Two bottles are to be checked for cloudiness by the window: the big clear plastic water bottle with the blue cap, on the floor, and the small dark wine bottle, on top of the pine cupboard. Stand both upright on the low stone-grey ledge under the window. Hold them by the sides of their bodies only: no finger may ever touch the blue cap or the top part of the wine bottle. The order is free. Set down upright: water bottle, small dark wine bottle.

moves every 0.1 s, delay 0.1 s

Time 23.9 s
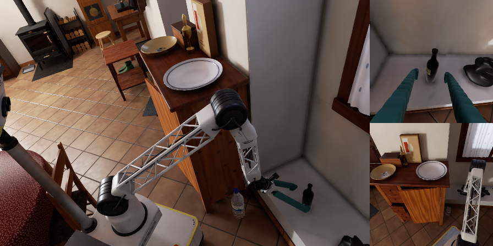C540 R601857455567573510516499401128e511653442

R468502497501488499500
R466508497501485499500
R462512498501482499500
R459512500502481498503
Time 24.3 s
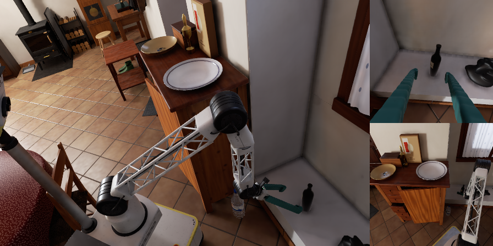C540 R586856454566572521532499405130e511651432

R457514501503481498500
R457515502503480498504
R457516503503480498500
R456517505503480499505
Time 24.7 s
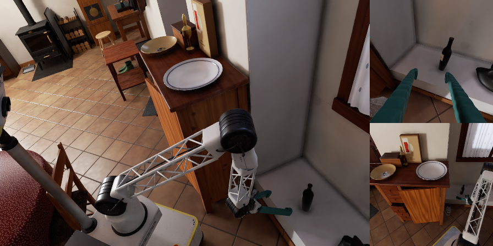C540 R568862454560570539556499417130e516660412

R455517506503480499500
R455519507503480499500
R455520508503480499500
R455521510503480499500
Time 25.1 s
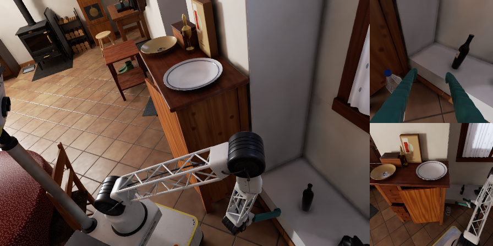C540 R549869456548567557577499436135e519672393

R454521512503480499500
R454523514503480500504
R454524515504480500500
R455525516504480500500
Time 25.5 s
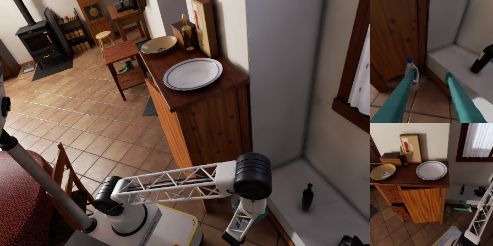C540 R529878461532563570591499459135e522686381

R460523515503483500500
R465519514502485500500
R475514511501489500500
R485509507501493501500
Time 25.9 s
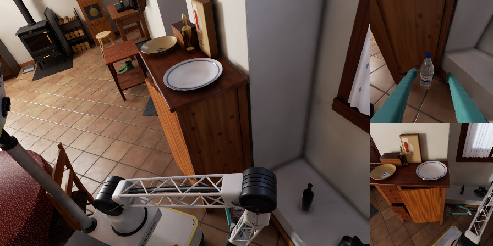C540 R512888468514559579599499483139e525700377

R493504503
R498501501
hold
hold
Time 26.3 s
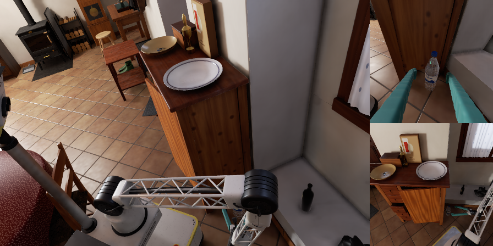C540 R508890469508559581599500490139e526703377

R500503503
R501507508500499500494
R503514516
R504519522500500500488
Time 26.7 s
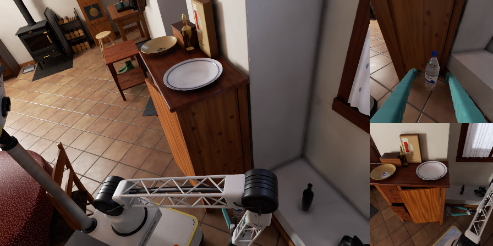C540 R508892471508559581600500490139e527704379

R505524526
R505524527500501499489
R504523527
R503520525499501499496
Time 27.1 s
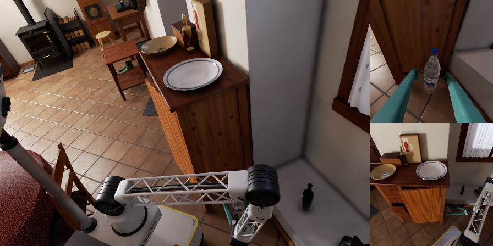C540 R509900480507559581600501491126e532714392

R503517522
R502515520
R502512515
R501507510
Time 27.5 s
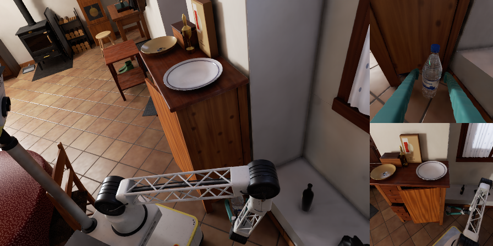C540 R511909492508559580600500490119e534722404

R501503505
R500501502500500500497
hold
R500500500500500500460
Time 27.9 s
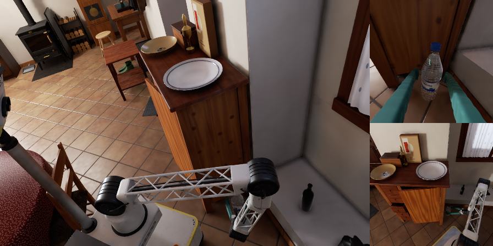C540 R511911495508559580600500490119e535724408

R500500500500500500460
R500499500500500500460
R500499500500500500460
hold
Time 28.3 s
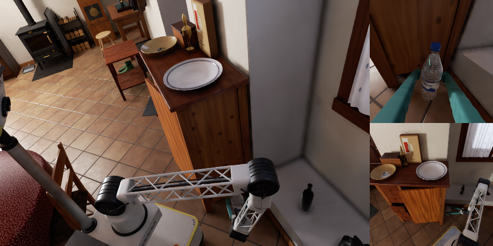C540 R511911495508559580600500490102e535724408

hold
R499500500
hold
hold
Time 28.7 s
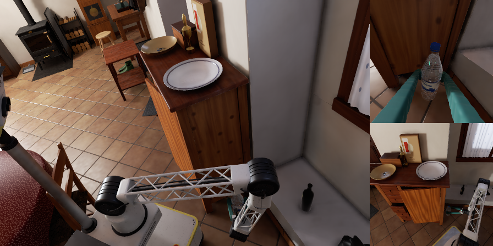C540 R511911495508559580600500490089e535724408

hold
R499497500
R499492500
R500483500
R501474500
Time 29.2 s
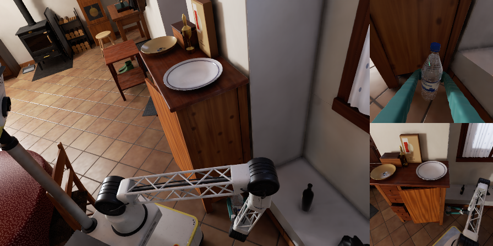C540 R511910495508559580600500490089e535724408

R501471499
R500469498
R500476498
R500484499
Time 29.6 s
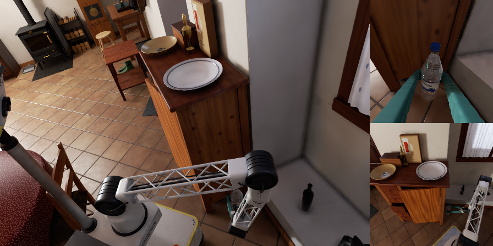C540 R511899494508559580600500490089e533713408

R499492500501500500500
R500495499
hold
hold
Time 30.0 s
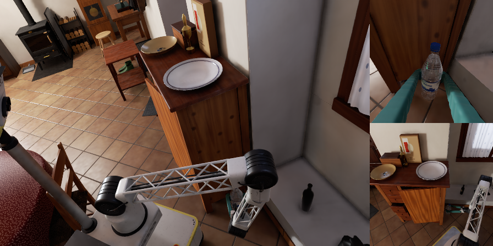C540 R511897495508559581600500490089e533710407

R503492499499502500500
R506485498499504500500
R511474498499508500500
R515465498500511500500
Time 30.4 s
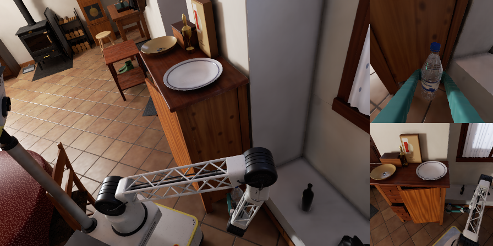C540 R512895494511559580599500487089e532708408

R519456498500514500500
R522450499501516501500
R524447499501517501500
R525447499502517500500
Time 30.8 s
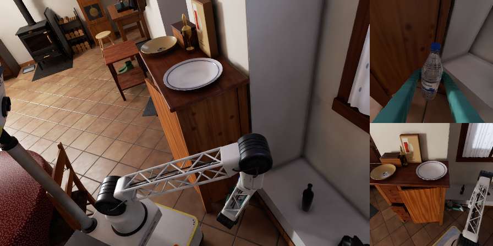C540 R521878494528560575594499466089e529692413

R528449499502517500500
R531452501501517500500
R536455502501516500500
R540459503501515500500
